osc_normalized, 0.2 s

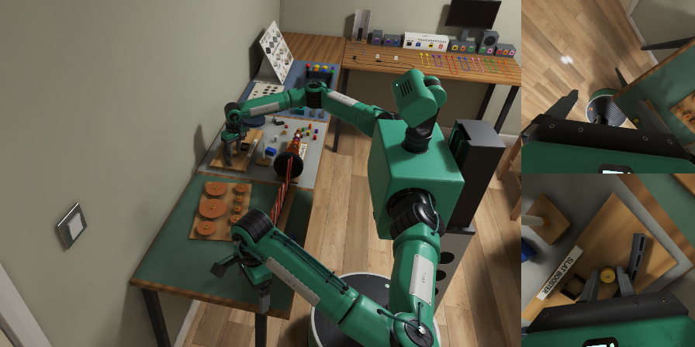R 693 -457 44, 0 0 -100, 72 70 0, 33. L 499 456 284, 0 0 -100, 55 -84 0, 110. Base. Camera 424 1045 1116, 8 -78 -62, -99 -10 1

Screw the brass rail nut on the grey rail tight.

[-0.001, -0.002, 0.000, 0.001, 0.000, 0.600, 0.41, 0.000, 0.000, 0.000, 0.000, 0.000, 0.000, -1.00, 0.000, 0.000, 0.000]
